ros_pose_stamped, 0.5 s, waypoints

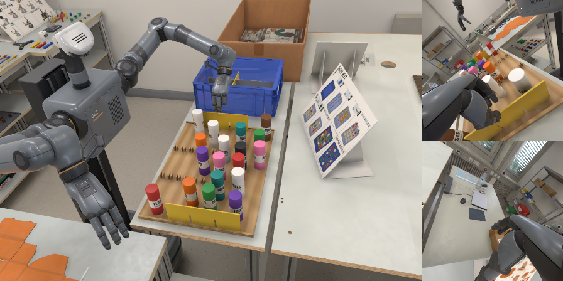R 483 -478 1228, -1 1 -100, 87 -49 -1, 96, tips 17 -13 122, 29 106 123, 6 107 125, -18 107 121. L 459 322 1034, 1 -5 -100, -12 99 -5, 17, tips 17 -30 123, 25 -64 125, 6 -64 124, -13 -40 66. Camera 957 -864 1895, -33 70 -63, 93 36 -8
right_pose: {position: {x: 0.4827, y: -0.4785, z: 1.2277}, orientation: {x: -0.863, y: -0.504, z: 0.001, w: 0.004}}
right_gripper: {position: 0.0960}
right_thumb: {thumb_x: 0.0169, thumb_y: -0.0127, thumb_z: 0.1219}
right_index: {index_x: 0.0291, index_y: 0.1060, index_z: 0.1235}
right_middle: {middle_x: 0.0056, middle_y: 0.1070, middle_z: 0.1246}
right_ring: {ring_x: -0.0180, ring_y: 0.1068, ring_z: 0.1211}
left_pose: {position: {x: 0.4590, y: 0.3225, z: 1.0341}, orientation: {x: -0.061, y: 0.998, z: -0.025, w: 0.003}}
left_gripper: {position: 0.0173}
left_thumb: {thumb_x: 0.0167, thumb_y: -0.0300, thumb_z: 0.1230}
left_index: {index_x: 0.0251, index_y: -0.0640, index_z: 0.1246}
left_middle: {middle_x: 0.0056, middle_y: -0.0636, middle_z: 0.1244}
left_ring: {ring_x: -0.0131, ring_y: -0.0399, ring_z: 0.0662}

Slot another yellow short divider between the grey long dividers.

right_pose: {position: {x: 0.4822, y: -0.4783, z: 1.2280}, orientation: {x: -0.863, y: -0.504, z: 0.001, w: 0.004}}
right_thumb: {thumb_x: 0.0168, thumb_y: -0.0127, thumb_z: 0.1219}
left_pose: {position: {x: 0.4582, y: 0.3213, z: 0.9876}, orientation: {x: -0.059, y: 0.998, z: -0.029, w: 0.004}}
left_gripper: {position: 0.0176}
left_thumb: {thumb_x: 0.0168, thumb_y: -0.0301, thumb_z: 0.1231}
left_index: {index_x: 0.0254, index_y: -0.0631, index_z: 0.1246}
left_middle: {middle_x: 0.0056, middle_y: -0.0630, middle_z: 0.1244}
left_ring: {ring_x: -0.0132, ring_y: -0.0399, ring_z: 0.0663}
